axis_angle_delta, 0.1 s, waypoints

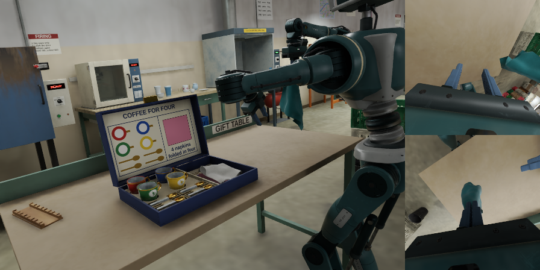R 372 -117 356, 0 0 -100, 28 96 0, 2. L 403 109 185, 1 -57 -82, -1 -82 57, 46. Base. Camera -374 1139 449, 73 -64 -24, -67 -73 -10

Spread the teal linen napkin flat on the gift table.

right position: 0.1 0.5 3.8; rotation: -0.69 0.01 -0.72 0.4; gripper: 0.0
left position: 0.1 0.1 0.7; rotation: -0.97 0.10 0.22 4.4
base: 0.0 0.0 0.0
